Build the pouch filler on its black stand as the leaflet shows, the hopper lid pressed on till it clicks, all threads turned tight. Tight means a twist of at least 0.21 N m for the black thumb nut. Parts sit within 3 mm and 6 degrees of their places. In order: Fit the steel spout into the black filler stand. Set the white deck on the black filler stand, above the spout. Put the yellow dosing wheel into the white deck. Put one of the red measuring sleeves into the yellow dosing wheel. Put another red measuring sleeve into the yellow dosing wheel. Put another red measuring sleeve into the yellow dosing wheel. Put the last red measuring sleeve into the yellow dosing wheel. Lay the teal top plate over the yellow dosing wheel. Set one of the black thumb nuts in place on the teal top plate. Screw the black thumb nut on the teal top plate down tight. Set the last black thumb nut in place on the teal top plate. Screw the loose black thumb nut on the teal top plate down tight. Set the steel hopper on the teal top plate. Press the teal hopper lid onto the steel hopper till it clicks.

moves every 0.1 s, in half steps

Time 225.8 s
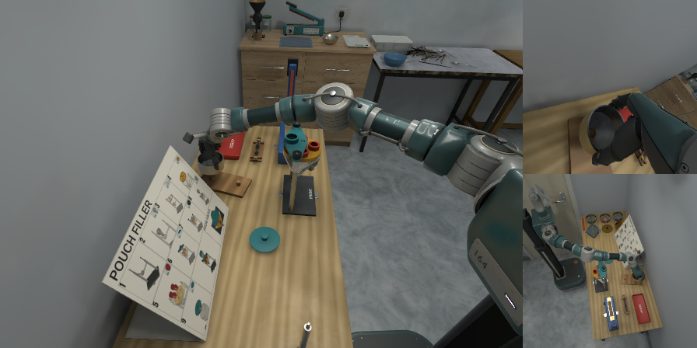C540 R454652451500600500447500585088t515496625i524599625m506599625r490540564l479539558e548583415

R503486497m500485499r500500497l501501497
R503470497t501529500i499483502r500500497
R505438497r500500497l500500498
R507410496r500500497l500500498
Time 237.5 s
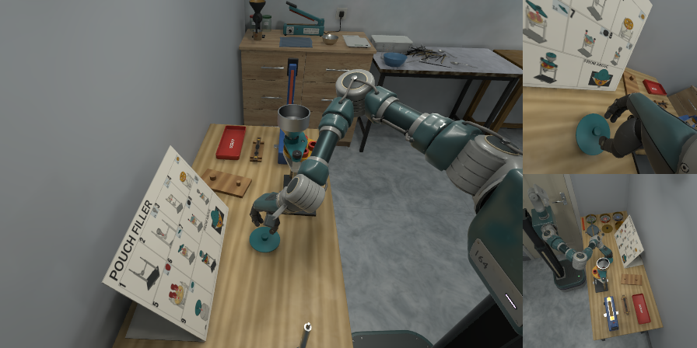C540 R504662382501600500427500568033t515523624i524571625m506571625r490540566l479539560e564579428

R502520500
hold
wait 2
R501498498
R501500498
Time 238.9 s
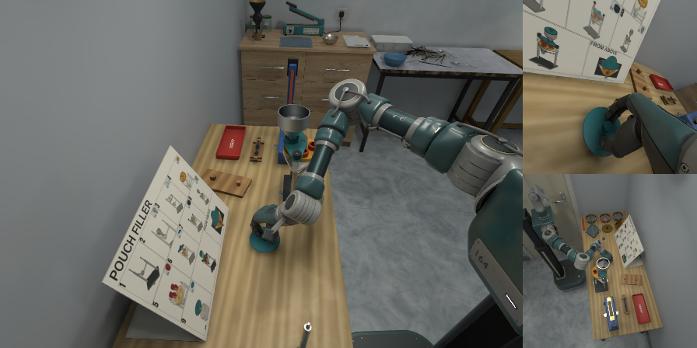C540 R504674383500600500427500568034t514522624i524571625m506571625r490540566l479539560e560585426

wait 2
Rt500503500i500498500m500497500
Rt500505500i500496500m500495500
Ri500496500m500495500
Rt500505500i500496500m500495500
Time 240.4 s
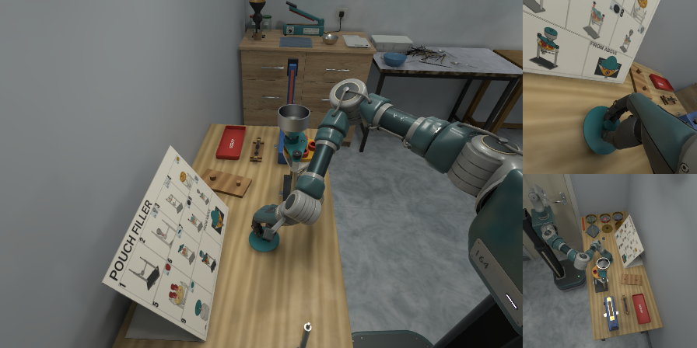C540 R504674383500600500427501569015t515535625i524565625m507565626r490540566l478539559e561585426

Rt502518493i498490497m499489496r500500497l501500497
R501498498t502520492i498489497m499489496
R501486498r500500497l501501497
R501466498r500500497
R502434500l500500498e519472512
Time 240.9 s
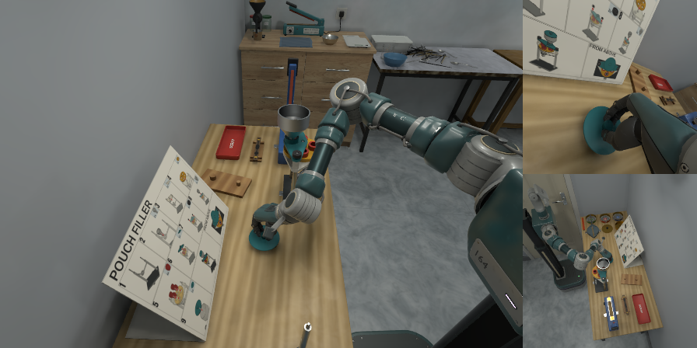C540 R504671383500600500427500568013t515536624i524564625m506564625r490540562l479540555e561584427

R502406500r500500497l500500498e527458516
R502384500
R501372498r500501497l500501498
R502368500
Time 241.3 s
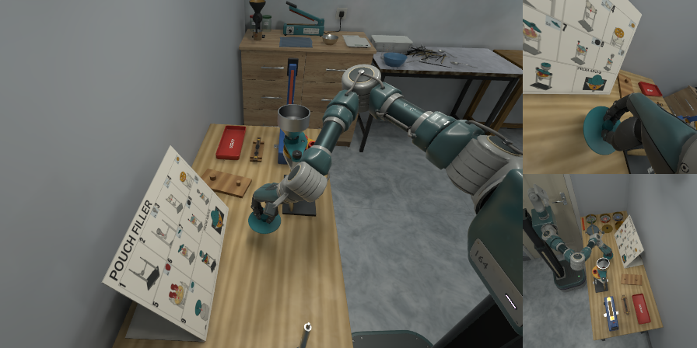C540 R504649383500600500427500568013t515536624i524564625m506564625r490540559l479540553e568575430

R502368500
R501368498r500501499l500501499
R501368498e519458501
R502368501e518458500
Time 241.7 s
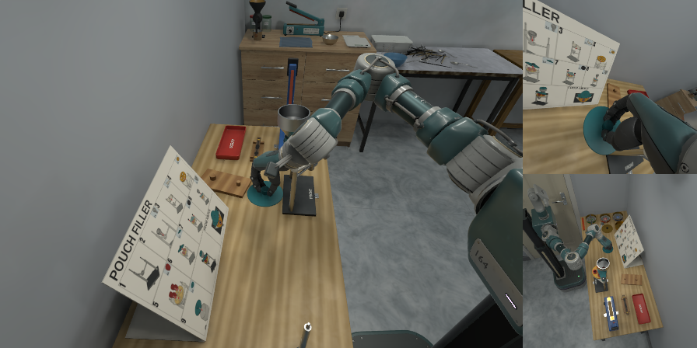C540 R504622383500600500427500568013t515536624i524564625m506564625r490541557l478541552e573568432

R506368507r499501499l500501499e518464500
R514374523500502500500e529476507
R521384544e538486513
R530402571e556506525
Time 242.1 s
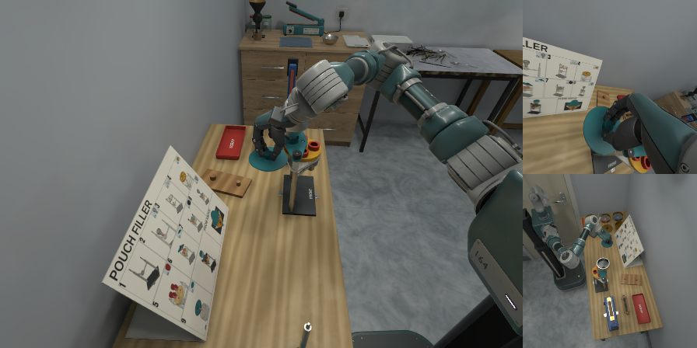C540 R506596388500600500427500569013t515536624i524564625m506564625r490542556l478542551e578562433

R539420591
R545444606
R549464614
R550478617
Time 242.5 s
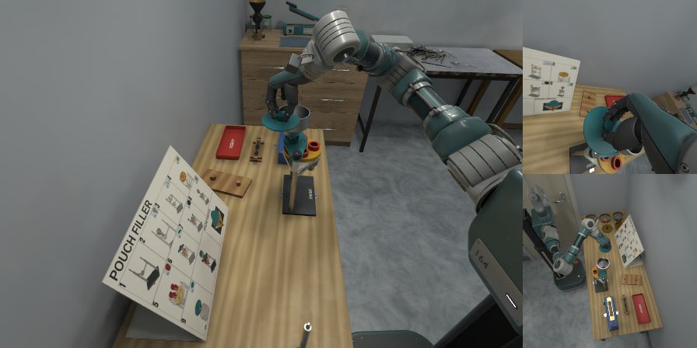C540 R514583409500600499427500568013t515536624i524564625m506564625r490542556l478542551e592569439

R549484615502500500500
R544498602
R537514582
R522526548
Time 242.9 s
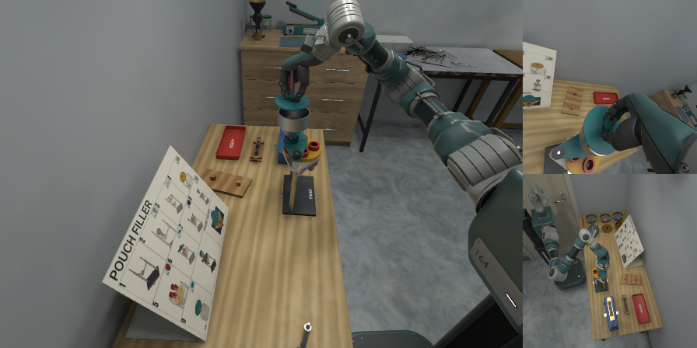C540 R522582429500600499427500568013t515536624i524564625m506564625r490542556l478542551e603581442

R511530518
R504520499t501518493r500501499
hold
hold
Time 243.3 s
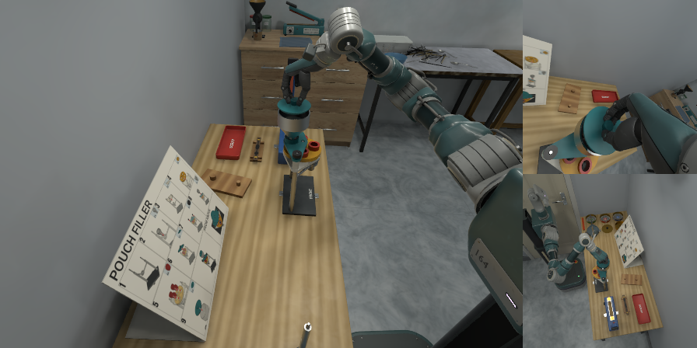C540 R524587434500600500427500568013t514536624i524564625m506564625r490543556l478542551e606584442

R501498498
hold
R503502497
R505504497500500502500
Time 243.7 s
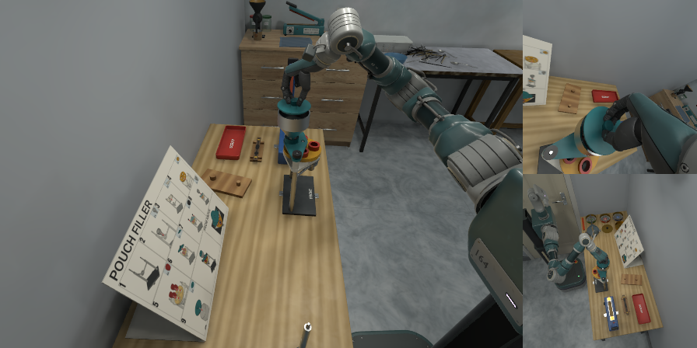C540 R524588434500600500427500568013t514535624i524564625m506564625r490543555l478542551e606584442

R505506497501500504500
R505506497499500504500
R503508495
R503508497500500502500
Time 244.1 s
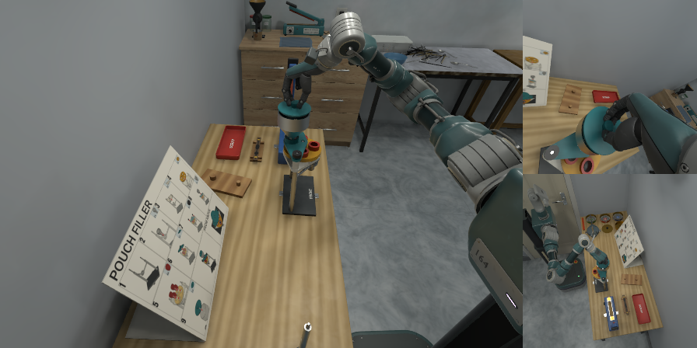C540 R524589433497600500427498568013t514535624i524564625m506564625r490543555l478542551e608586442

R501508498
R503508497
R503508497
R501508498
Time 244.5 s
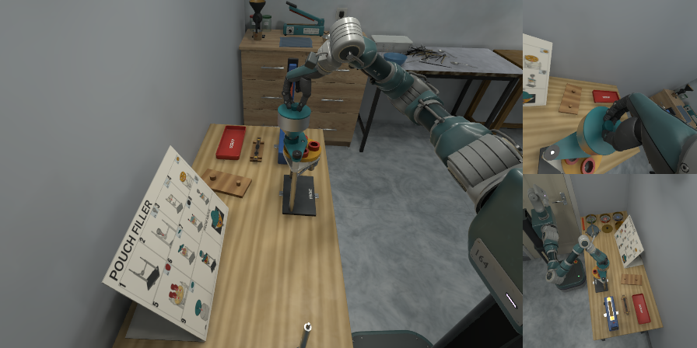C540 R524592433497600500427498568013t514535624i524564625m506564625r490543555l478542551e609587442

R501504498
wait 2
R502504500
R502508500
R501512498
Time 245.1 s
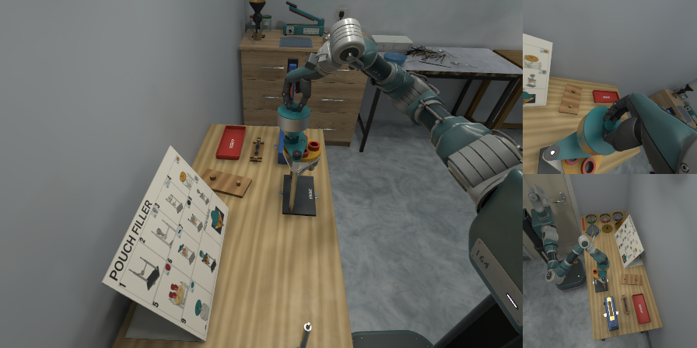C540 R524592433497600500427497568013t514536624i524564625m506564625r490543555l478542551e610588442

R501516498
R502518500
R502520500t503519493i499491497e506516499
R500524500
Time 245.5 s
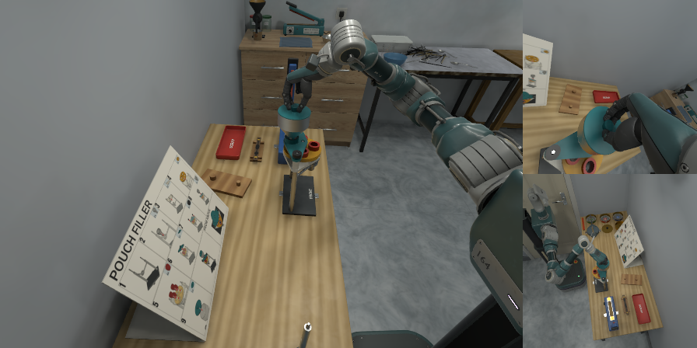C540 R525592433496600500427497568013t514536624i524564625m506565625r490543555l478542551e610588442

R500526500
hold
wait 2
R500520500t501509497i499495499m500495498
R500514500t500499500i500499500m500499500
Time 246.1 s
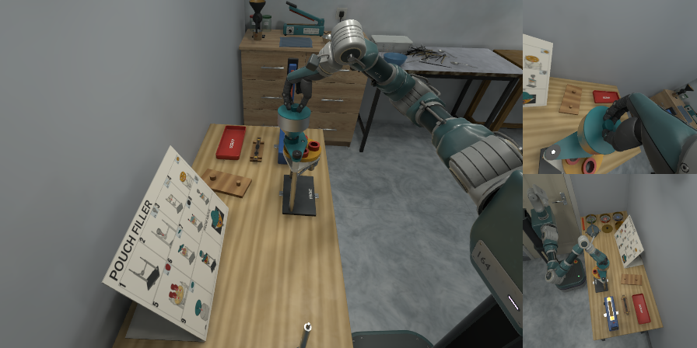C540 R525592433496600500427497568013t514537623i524565625m506565625r490543555l478542551e610589442

R498510500i500501500m500501500
R500504498t500498500i500502500m500502500
R501502498t500498500i500502500m500503500
R501500498t500497500i500503500m500503500
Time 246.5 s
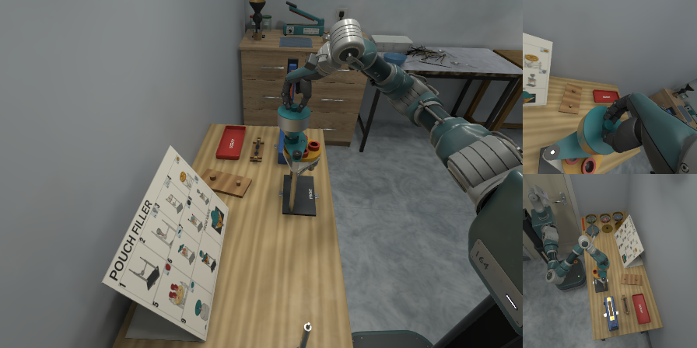C540 R524592433497600500427498568017t515535623i525567626m506567625r490543555l478542551e609588442

Rt500487501i500508500m500509500r500499504l501498502
R501498498t500482501i499508500m500509500r500499503l500499502
R501488498t500481501m500508500r500498507l500499504
R503476497t500485500m501505500r500499504l500499503
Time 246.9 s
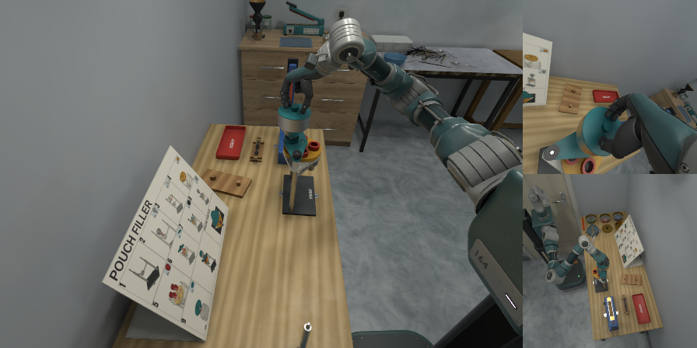C540 R524592434497600500427498568042t515519624i524575626m506576625r490541559l478541553e609588442

R515454494500500500500t500498500i500499500m501500500l501498505
R529442493t500504500i500499500m500497500r500500502l501499504
R537456493t500506500r500500502l501499503
R538480495500500498500m500498500r500500502
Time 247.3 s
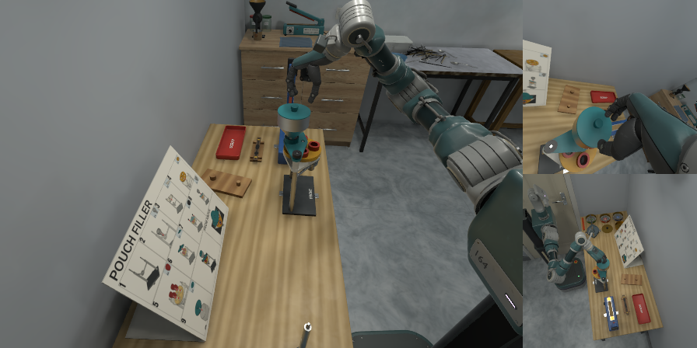C540 R529582433497600500427498568042t515517624i524574626m506575625r490541564l479539558e607586442

R538494495r500500502l500500501
R538496495l500500501
R538498495
R538496495500500498500e520508499
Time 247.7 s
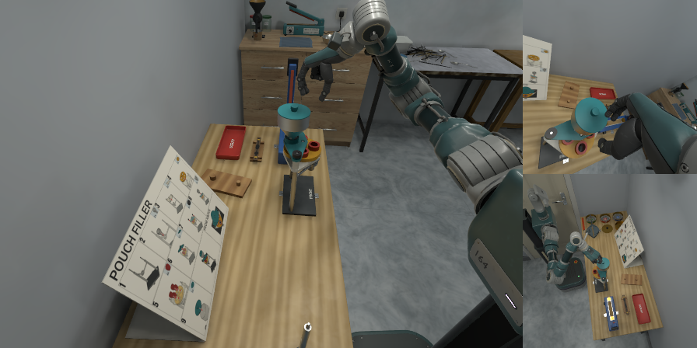C540 R536581432498600500427498568041t515519624i524574626m506575625r490541565l479539560e610589442

R544496493e535502500
R552496493e551496498
R560496491500500498500e559494496
R560492491e558494494
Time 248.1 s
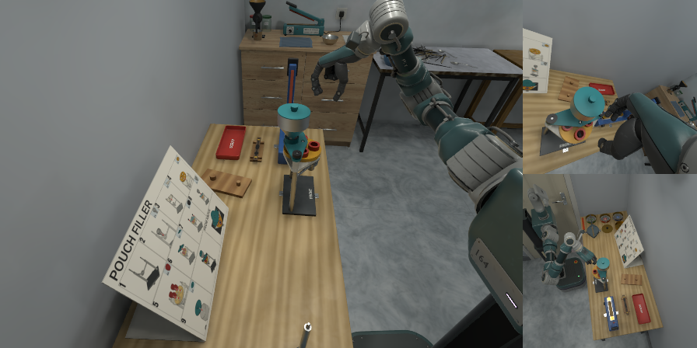C540 R547581432499600500427500568041t515519624i524574626m506575625r490541565l479539560e619588442

R566492492501500498500e564494490
R576492491501500496500e573494486
R570492491e570496485
R549494492e550496485
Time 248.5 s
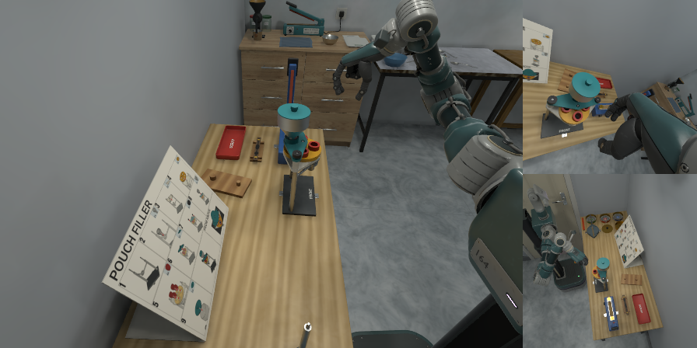C540 R561579430501600500427501568040t515519624i524574626m506575625r490541565l479539560e632587439

R526496496
hold
R500500498
hold
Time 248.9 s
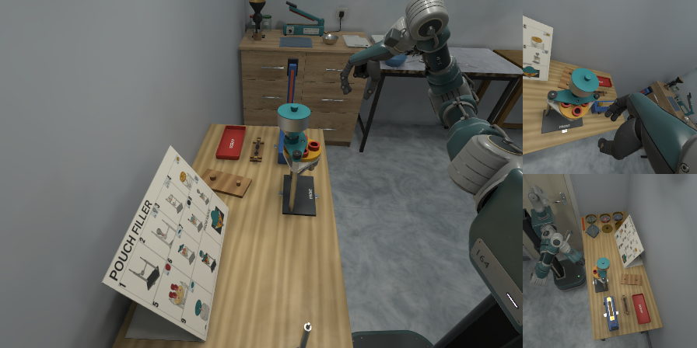C540 R564579430501600500427501568040t515519624i524574626m506575625r490541565l479539560e636587438

hold
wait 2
R498500499
hold
R498500499
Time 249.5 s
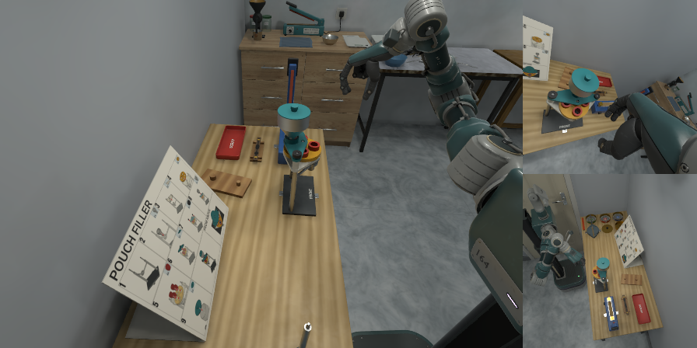C540 R564579430501600500427501568040t515519624i524574626m506575625r490541565l479539560e635587438

hold
hold
hold
hold
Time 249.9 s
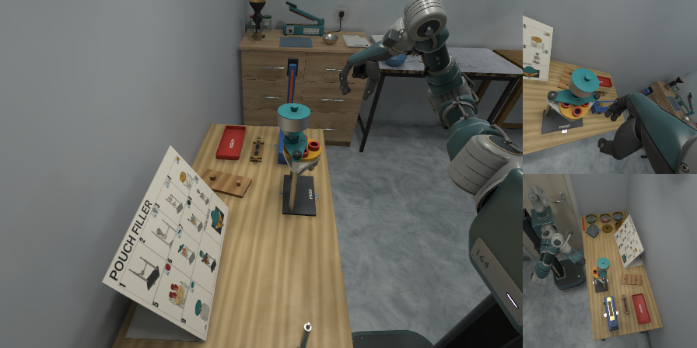C540 R564579430501600500427501568040t515519624i524574626m506575625r490541565l479539560e635587438

hold
hold
hold
hold
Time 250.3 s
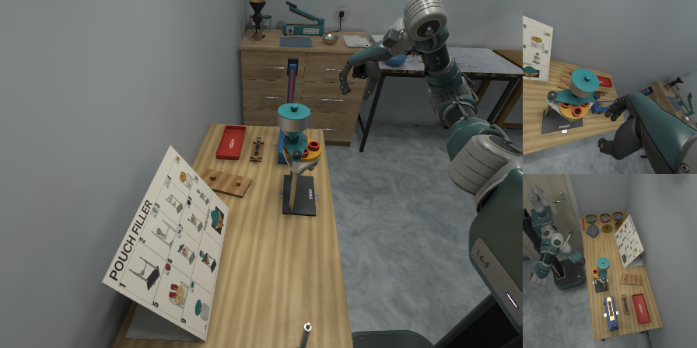C540 R564579430501600500427501568040t515519624i524574626m506575625r490541565l479539560e635587438

done
